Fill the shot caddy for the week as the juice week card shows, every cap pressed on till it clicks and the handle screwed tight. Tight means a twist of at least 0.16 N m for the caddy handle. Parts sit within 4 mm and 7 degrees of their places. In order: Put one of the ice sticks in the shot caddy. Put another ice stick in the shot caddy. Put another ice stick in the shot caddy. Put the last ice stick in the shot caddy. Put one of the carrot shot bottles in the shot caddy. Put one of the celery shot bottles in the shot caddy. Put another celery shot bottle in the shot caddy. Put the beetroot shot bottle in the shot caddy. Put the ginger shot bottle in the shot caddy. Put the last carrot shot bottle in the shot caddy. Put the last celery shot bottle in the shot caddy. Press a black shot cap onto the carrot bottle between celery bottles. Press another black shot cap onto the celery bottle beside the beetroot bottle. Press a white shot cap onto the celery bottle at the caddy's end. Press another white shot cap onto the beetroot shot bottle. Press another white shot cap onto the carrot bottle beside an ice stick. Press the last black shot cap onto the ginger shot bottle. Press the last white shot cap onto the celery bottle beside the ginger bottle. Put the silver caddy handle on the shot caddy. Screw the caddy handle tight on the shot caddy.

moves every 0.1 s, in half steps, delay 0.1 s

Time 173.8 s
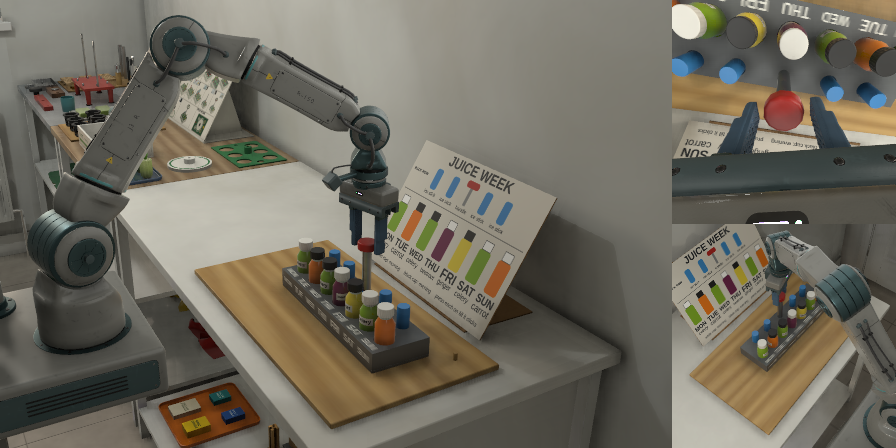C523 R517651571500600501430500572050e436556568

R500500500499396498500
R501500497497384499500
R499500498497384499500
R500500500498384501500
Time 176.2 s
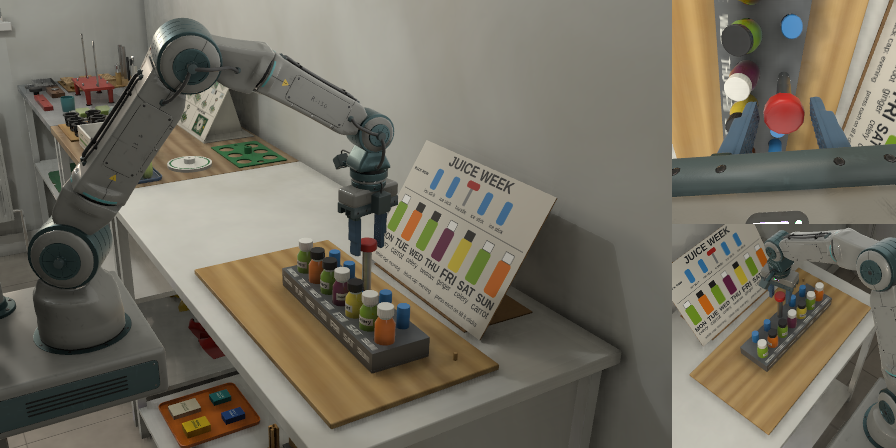C523 R517651571500600501561499579050e444554536

R499502498500408500500e512508471
R499500498500452500500
hold
hold
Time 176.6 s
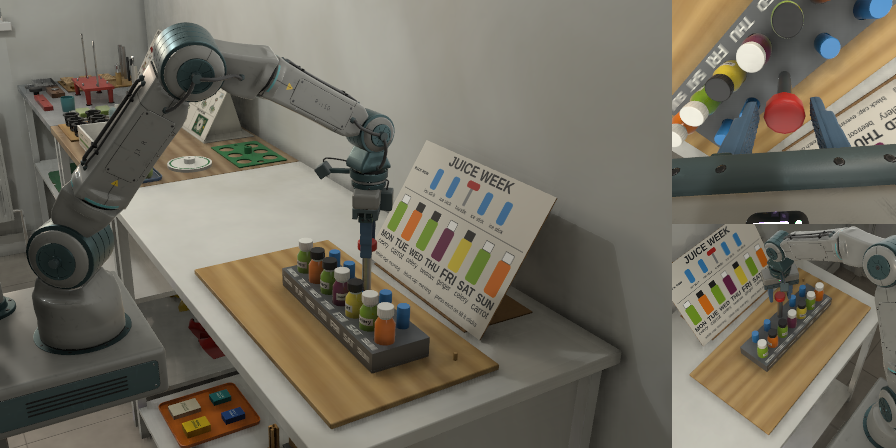C523 R517651571500600501513499599050e445555532

hold
R500500500500502500460
R500500500500500500460
R500500500500500500463
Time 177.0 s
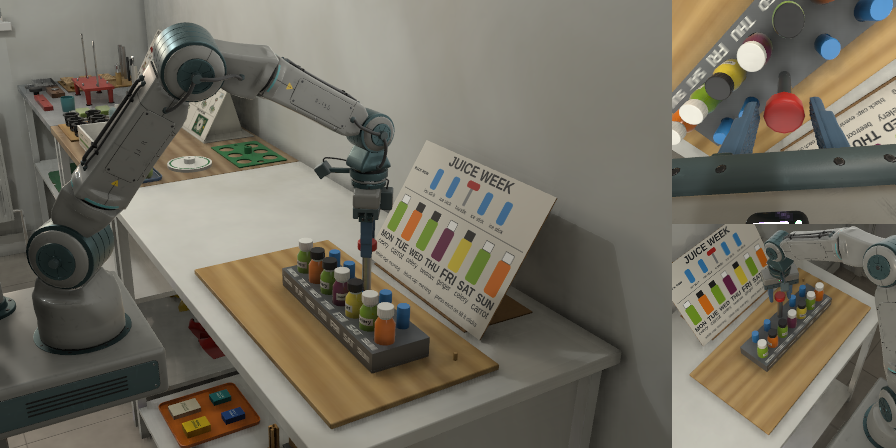C523 R517651571500600501514499599037e445555533

hold
R500500500500524500500
R500500500502564499500
R500500500502594499500
